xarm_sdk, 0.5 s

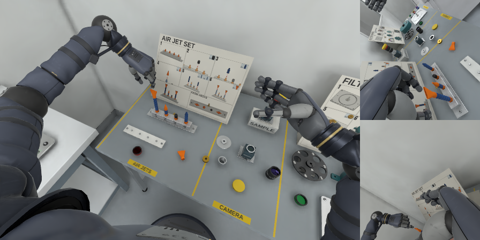R 430 -87 1225, 8 100 -3, 99 -8 -6, 96, tips 15 -12 123, 21 106 124, 4 106 125, -13 107 122, -28 104 102. L 567 283 1056, 15 -4 -99, 18 98 -1, 23, tips 15 -20 124, 15 -74 126, 6 -43 74, -10 -40 66, -21 -39 60. Base. Head 16 54. Camera 121 20 1501, 56 16 -81, 27 -96 0
right.set_servo_cartesian([429.8, -86.5, 1224.7, -118.1, -86.4, 23.4])
right.set_gripper_position(850)
right.move_thumb(14.9, -12.0, 123.1)
right.move_index(21.1, 105.6, 124.2)
right.move_middle(3.9, 106.3, 125.3)
right.move_ring(-12.5, 106.7, 121.6)
right.move_little(-28.1, 104.4, 102.2)
left.set_servo_cartesian([566.6, 283.0, 1056.3, -179.3, 9.0, 169.9])
left.set_gripper_position(206)
left.move_thumb(14.8, -20.2, 124.1)
left.move_index(15.2, -73.5, 125.6)
left.move_middle(6.4, -43.4, 74.0)
left.move_ring(-9.5, -40.0, 66.0)
left.move_little(-20.9, -38.9, 59.6)
base.move(0.0, 0.0, 0.0)
head.move(15.8, 54.1)

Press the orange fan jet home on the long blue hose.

right.set_servo_cartesian([429.6, -86.4, 1224.9, -118.3, -86.4, 23.6])
left.set_servo_cartesian([571.9, 285.4, 1047.2, -179.7, 0.1, 170.2])
left.set_gripper_position(205)
left.move_thumb(14.9, -20.7, 124.1)
left.move_index(14.8, -73.0, 124.8)
left.move_middle(6.4, -43.1, 73.8)
left.move_ring(-9.5, -40.1, 66.0)
left.move_little(-20.7, -38.8, 59.6)
base.move(0.1, 0.0, 0.0)
